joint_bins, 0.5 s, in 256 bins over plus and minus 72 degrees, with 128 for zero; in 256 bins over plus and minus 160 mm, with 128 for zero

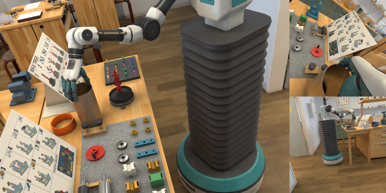R joints 54 -6 58 16 -80 -30, 675 -114 1026, 0 0 -100, 81 59 0, 96, tips 16 -11 123, 22 101 124, 4 102 125, -13 97 121, -28 94 107. Torso joints 430. Base. Camera 864 859 1657, -35 -72 -60, -83 54 -16

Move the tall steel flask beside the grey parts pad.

128 128 128 128 128 128 255 129 122 126 127 140 123 128 137 125 128 141 125 129 140 121 128 128 128 128
